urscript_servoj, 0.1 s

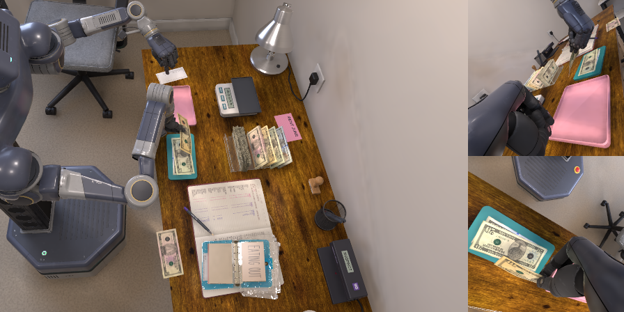R joints 1 82 -76 78 73 -92 -102, 502 71 102, 71 6 -70, -70 14 -70, 0, tips 15 41 125, 16 52 126, 7 44 69, -10 41 62, -22 40 56. L joints 89 59 -71 88 112 -74 -62, 461 341 97, 26 -34 -90, -57 71 -43, 0, tips 21 -44 80, 17 -48 125, 6 -43 75, -10 -41 66, -22 -39 60. Torso joints 437. Base. Camera 447 -671 1317, 17 46 -87, 99 -9 14
servoj([0.0106, 1.4353, -1.3186, 1.3560, 1.2747, -1.6100, -1.7802]) # right
rq_move(255) # right
set_thumb([0.015, 0.041, 0.125]) # right
set_index([0.016, 0.052, 0.126]) # right
set_middle([0.007, 0.044, 0.069]) # right
set_ring([-0.010, 0.041, 0.062]) # right
set_little([-0.022, 0.040, 0.056]) # right
servoj([1.5447, 1.0345, -1.2408, 1.5354, 1.9526, -1.2886, -1.0843]) # left
rq_move(255) # left
set_thumb([0.021, -0.044, 0.080]) # left
set_index([0.017, -0.048, 0.125]) # left
set_middle([0.006, -0.043, 0.075]) # left
set_ring([-0.010, -0.041, 0.066]) # left
set_little([-0.022, -0.039, 0.060]) # left
set_torso([0.437])
set_base([0.000, 0.000, 0.0000])

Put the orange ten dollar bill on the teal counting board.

servoj([0.1268, 1.3947, -1.3351, 1.4695, 1.2383, -1.6072, -1.7714]) # right
set_thumb([0.015, 0.049, 0.123]) # right
set_index([0.018, 0.045, 0.123]) # right
set_middle([0.007, 0.044, 0.070]) # right
set_little([-0.021, 0.040, 0.056]) # right
servoj([1.5443, 1.0344, -1.2410, 1.5336, 1.9524, -1.2889, -1.0855]) # left
set_thumb([0.022, -0.044, 0.080]) # left
set_middle([0.006, -0.043, 0.074]) # left
set_ring([-0.010, -0.041, 0.067]) # left
